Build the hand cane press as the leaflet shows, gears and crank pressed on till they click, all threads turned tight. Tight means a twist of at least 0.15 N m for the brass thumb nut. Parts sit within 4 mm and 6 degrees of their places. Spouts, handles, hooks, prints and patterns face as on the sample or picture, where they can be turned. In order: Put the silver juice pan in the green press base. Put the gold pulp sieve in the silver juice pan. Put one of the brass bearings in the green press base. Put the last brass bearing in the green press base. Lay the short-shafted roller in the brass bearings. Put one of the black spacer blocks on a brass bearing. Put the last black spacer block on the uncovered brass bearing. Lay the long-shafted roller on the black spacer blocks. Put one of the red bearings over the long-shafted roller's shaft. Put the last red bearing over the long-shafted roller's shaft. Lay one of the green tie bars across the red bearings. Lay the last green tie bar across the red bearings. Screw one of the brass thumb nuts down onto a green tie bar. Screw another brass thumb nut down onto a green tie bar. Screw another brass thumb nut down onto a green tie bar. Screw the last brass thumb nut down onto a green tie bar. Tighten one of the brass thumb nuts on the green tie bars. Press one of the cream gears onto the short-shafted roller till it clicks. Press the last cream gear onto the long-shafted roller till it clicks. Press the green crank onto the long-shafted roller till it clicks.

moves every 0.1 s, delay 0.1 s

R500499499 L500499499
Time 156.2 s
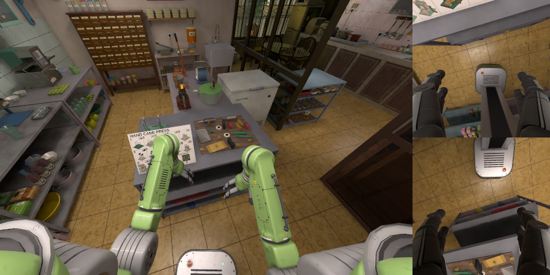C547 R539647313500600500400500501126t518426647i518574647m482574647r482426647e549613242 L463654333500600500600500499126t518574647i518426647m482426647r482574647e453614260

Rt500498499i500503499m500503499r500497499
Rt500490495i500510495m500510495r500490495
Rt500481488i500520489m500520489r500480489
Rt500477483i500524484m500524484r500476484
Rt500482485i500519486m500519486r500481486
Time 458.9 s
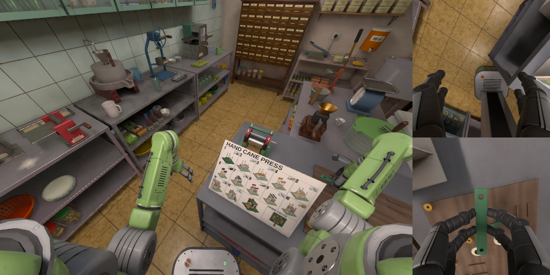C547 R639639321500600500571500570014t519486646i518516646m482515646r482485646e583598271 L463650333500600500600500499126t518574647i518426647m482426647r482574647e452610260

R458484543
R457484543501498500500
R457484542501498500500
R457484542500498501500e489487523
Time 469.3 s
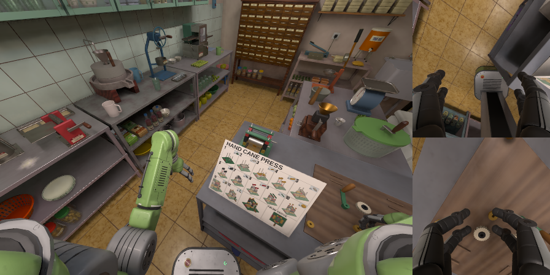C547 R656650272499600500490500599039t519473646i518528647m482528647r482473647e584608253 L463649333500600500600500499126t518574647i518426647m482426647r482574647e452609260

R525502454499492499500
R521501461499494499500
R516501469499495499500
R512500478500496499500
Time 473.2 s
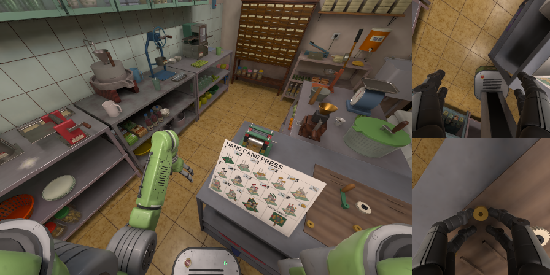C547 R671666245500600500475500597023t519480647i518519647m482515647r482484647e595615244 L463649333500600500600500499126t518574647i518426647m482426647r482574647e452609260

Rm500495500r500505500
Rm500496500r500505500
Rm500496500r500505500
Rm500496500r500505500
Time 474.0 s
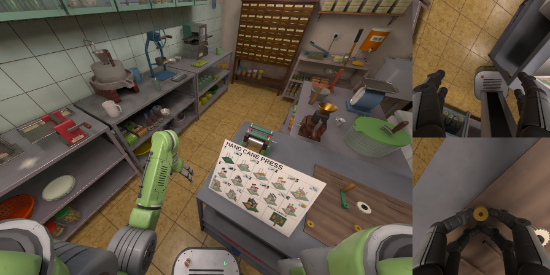C547 R671666245500600500475500597022t519481646i518519647m482506646r482493647e595615244 L463649333500600500600500499126t518574647i518426647m482426647r482574647e452609260

Rr500522487
R499495500t500517493m500479488
R499490500
R497483503500498500500r500522488
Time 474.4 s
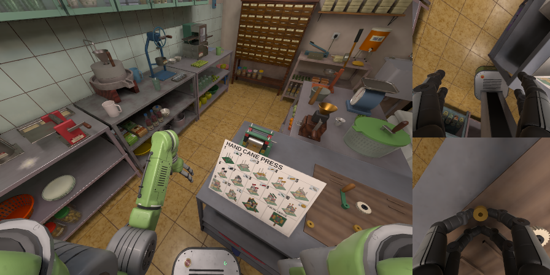C547 R671665246500600500475500597019t519482646i518517646m482505645r482494645e595615244 L463649333500600500600500499126t518574647i518426647m482426647r482574647e452609260

R494478508500495500500
R486481521500489500500
R478487533500483500500
R473490543500478500500
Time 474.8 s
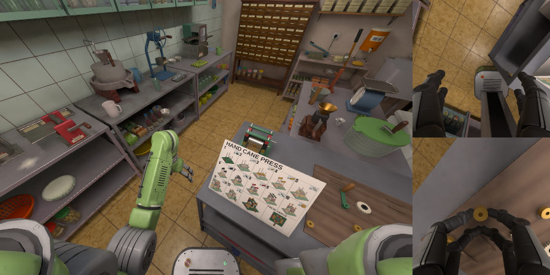C547 R668658250500600500467500594019t519482646i518517646m482505645r482494646e593613246 L463649333500600500600500499126t518574647i518426647m482426647r482574647e452609260

R470491548500475501500
R469491550500472501500
R470491550501470501500e481492514 Le500501500
R470490550501468501500
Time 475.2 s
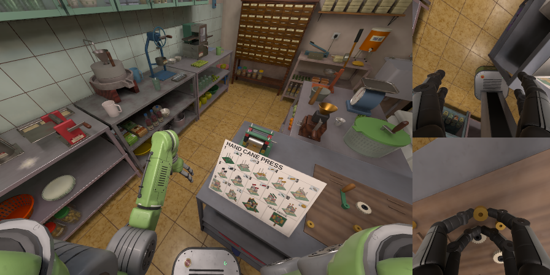C547 R656654270500600499436501577019t519482646i518517646m482505645r482494646e584613252 L463649333500600500600500499126t518574647i518426647m482426647r482574647e452609260

R471489550501468501500
R471488551500468501500
R472486551500468500500
R472485550501468500500
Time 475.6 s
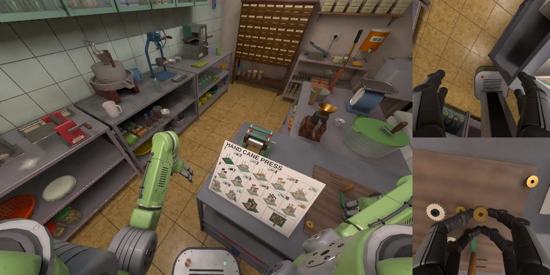C547 R644651292500600499408500539019t519482646i518517646m482505645r482494646e579611259 L463651333500600500600500499126t518574647i518426647m482426647r482574647e452611260

R473485550501469501500
R473484550501469501500
R473483549501469501500
R472483549501469500500
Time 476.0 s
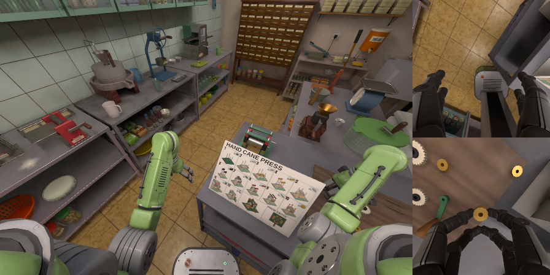C547 R632645314500600499400500492019t519482646i518517646m482505645r482494646e577607267 L463651333500600500600500499126t518574647i518426647m482426647r482574647e452611260

R471483549501469500500
R470483548501469500500
R470483547500469501500
R469483547500469501500
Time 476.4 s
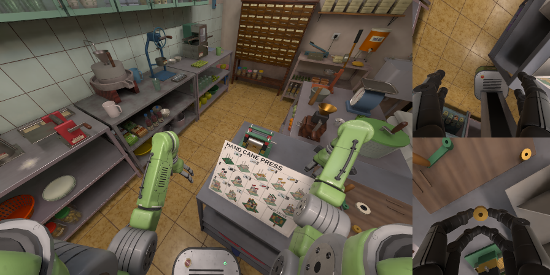C547 R620638336500600499415500448019t519482646i518517646m482505645r482494646e576602279 L463651333500600500600500499126t518574647i518426647m482426647r482574647e452611260

R469483547501468500500
R468484546502467500500
R467484546501466500500
R466484546501465500500
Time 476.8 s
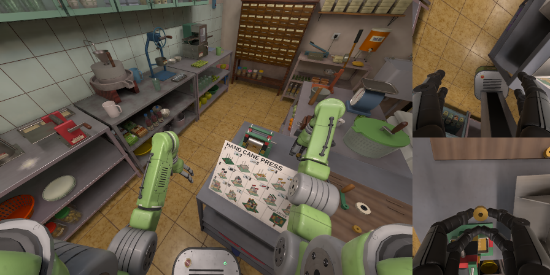C547 R607631356500600499449499414019t519482646i518517646m482505645r482494646e574595292 L463651332500600500600500499126t518574647i518426647m482426647r482574647e452611259

R466485544501465500500
R468487540501467500500
R471489536502470500500
R477491530502475501500
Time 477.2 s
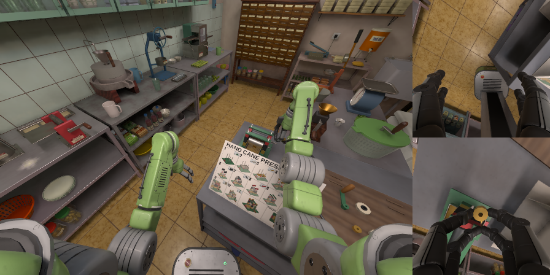C547 R593625376500600498499498400019t519482646i518517646m482505645r482494646e570589308 L463651332500600500600500499126t518574647i518426647m482426647r482574647e453611259

R483493522501480500500
R489496514501486500500
R493498508501492500500
R497498503501496500500
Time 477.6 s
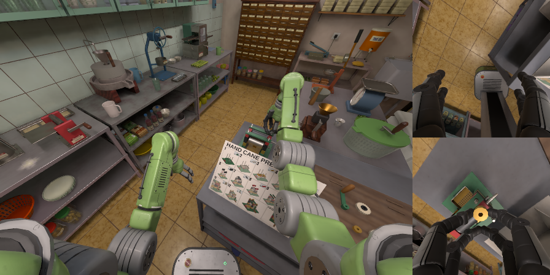C547 R585623386500600499528499404019t519482646i518517646m482505645r482494646e567586316 L463651332500600500600500499126t518574647i518426647m482426647r482574647e453611259

R498498499501499500500
hold
hold
hold
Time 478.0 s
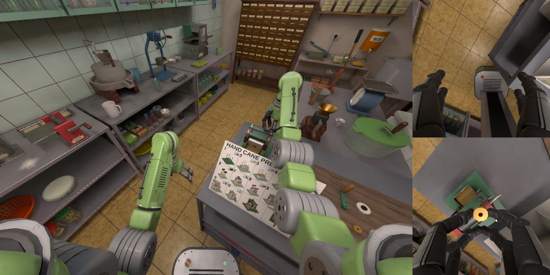C547 R584622388500600500533500406019t519482646i518517646m482505645r482494646e567586317 L463651332500600500600500499126t518574647i518426647m482426647r482574647e453611259

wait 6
R500499498
hold
hold
hold
R502499499500501500500
R506499500500502501500
R509501502500503502500
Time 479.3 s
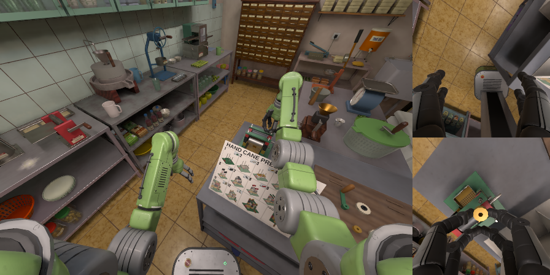C547 R584623388500600500533500405019t519482646i518517646m482505645r482494646e567586317 L463651332500600500600500499126t518574647i518426647m482426647r482574647e453611259

R509503502499503502500
R506504501
R501504499500501500500
R499504498
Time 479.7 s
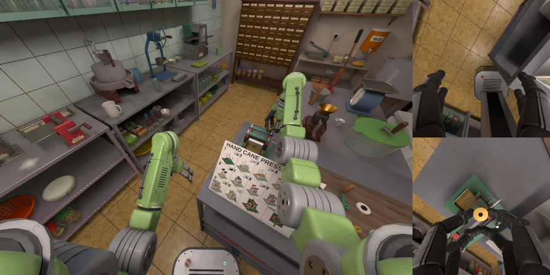C547 R588624389497600498529499404019t519482646i518517646m482505645r482494646e570585319 L463651332500600500600500499126t518574647i518426647m482426647r482574647e452611259

R499504498
R499505498
R499505498
R499506498
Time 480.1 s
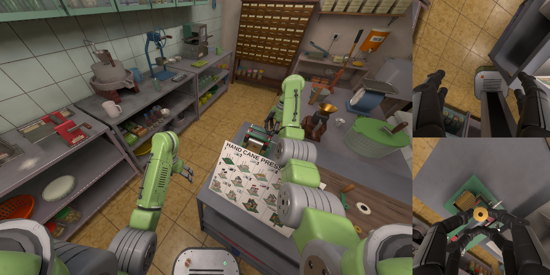C547 R588627389497600499528499404019t519482646i518517646m482505645r482494646e570587319 L463651332500600500600500499126t518574647i518426647m482426647r482574647e453611259

R500506498
hold
R500500498
hold
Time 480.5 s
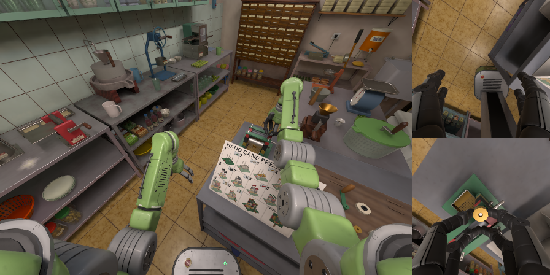C547 R588629389497600499529499404019t519482646i518517646m482505645r482494646e570588318 L463651332500600500600500499126t518574647i518426647m482426647r482574647e453611259

hold
R500499500500510500500t500526487i500466481m500468478r500532478
R499499501500522500500t500532481i500457472m500460468r500540468
R500499503499535499500t500532481i500456471r500541467
